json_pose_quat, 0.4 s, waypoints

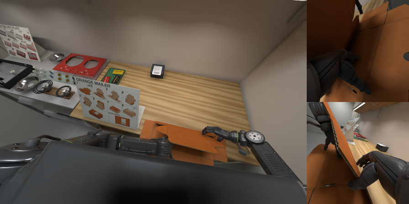R 306 -289 936, -20 45 -87, 62 74 25, 54, tips 13 5 104, 17 71 106, 3 73 105, -11 73 102, -23 75 92. L 251 -90 876, -3 4 -100, -72 69 4, 81, tips 13 11 103, 18 -90 104, 4 -91 105, -11 -90 102, -24 -88 85. Base. Head 8 58. Camera 117 12 1566, 53 7 -85, 14 -99 0
{"right": {"position": [0.306, -0.289, 0.936], "rotation": [0.170, -0.305, -0.917, -0.191], "gripper": 0.054, "thumb": [0.013, 0.005, 0.104], "index": [0.017, 0.071, 0.106], "middle": [0.003, 0.073, 0.105], "ring": [-0.011, 0.073, 0.102], "little": [-0.023, 0.075, 0.092]}, "left": {"position": [0.251, -0.090, 0.876], "rotation": [0.005, 0.394, -0.919, -0.022], "gripper": 0.081, "thumb": [0.013, 0.011, 0.103], "index": [0.018, -0.090, 0.104], "middle": [0.004, -0.091, 0.105], "ring": [-0.011, -0.090, 0.102], "little": [-0.024, -0.088, 0.085]}, "base": [0.000, 0.000, 0.000], "head": [0.143, 1.011]}

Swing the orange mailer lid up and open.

{"right": {"position": [0.321, -0.299, 0.967], "rotation": [0.239, -0.349, -0.875, -0.236], "index": [0.018, 0.071, 0.105], "ring": [-0.010, 0.074, 0.103]}, "left": {"position": [0.249, -0.091, 0.867], "rotation": [0.016, 0.388, -0.921, -0.040], "index": [0.018, -0.091, 0.104], "middle": [0.010, -0.097, 0.105]}}
